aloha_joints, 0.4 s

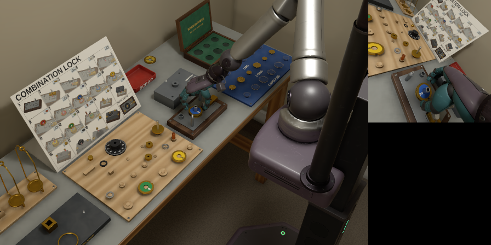R joints 58 61 41 113 -40 0 -30, 484 -72 57, -1 2 -100, 86 51 0, 55, tips 15 12 124, 24 82 125, 6 82 125, -10 40 65, -22 40 58. Torso joints 792. Base. Camera -231 985 1272, 41 -57 -71, -81 -59 0
[1.017, 1.069, 0.708, 1.980, -0.702, -0.007, -0.526, 0.57, 0.015, 0.012, 0.124, 0.024, 0.082, 0.125, 0.006, 0.082, 0.125, -0.010, 0.040, 0.065, -0.022, 0.040, 0.058, 0.792, 0.000, 0.000, 0.000]

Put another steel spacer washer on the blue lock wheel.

[1.018, 1.065, 0.712, 1.982, -0.700, -0.003, -0.524, 0.59, 0.015, 0.008, 0.125, 0.023, 0.086, 0.126, 0.006, 0.076, 0.124, -0.010, 0.040, 0.065, -0.021, 0.039, 0.060, 0.792, 0.000, 0.000, 0.000]
